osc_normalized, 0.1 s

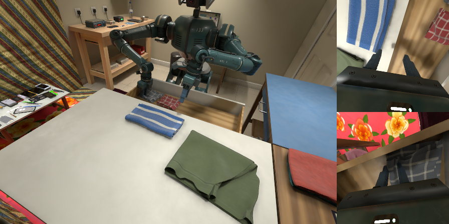R 367 -198 668, 3 -14 -99, -99 16 -5, 25. L 544 132 859, 13 -14 -98, -99 -3 -13, 59. Base. Camera 1177 286 1275, -74 -26 -62, -39 92 7

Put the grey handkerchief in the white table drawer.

[0.000, 0.000, 0.000, 0.000, 0.000, 0.000, 0.46, 0.000, 0.000, 0.000, 0.000, 0.000, 0.000, -0.08, 0.000, 0.000, 0.000]
